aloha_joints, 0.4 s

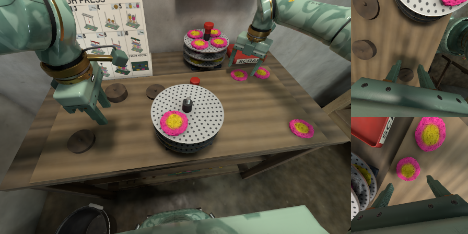R joints 108 39 -97 59 -118 105 32, 657 -340 69, -1 1 -100, -70 -71 0, 88. L joints 113 42 -85 124 139 -117 32, 433 149 144, 0 0 -100, -100 -1 0, 44. Torso joints 191. Base. Head -7 56. Camera 206 -9 430, 55 -7 -83, -12 -99 0
[1.966, 0.733, -1.478, 2.157, 2.432, -2.050, 0.564, 0.40, 1.883, 0.673, -1.693, 1.027, -2.054, 1.825, 0.550, 0.80, 0.191, 0.000, 0.000, 0.000, -0.121, 0.981]

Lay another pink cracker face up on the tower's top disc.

[1.965, 0.733, -1.478, 2.155, 2.432, -2.050, 0.563, 0.40, 1.863, 0.622, -1.697, 0.877, -2.045, 1.802, 0.463, 0.80, 0.191, 0.000, 0.000, 0.000, -0.121, 0.981]
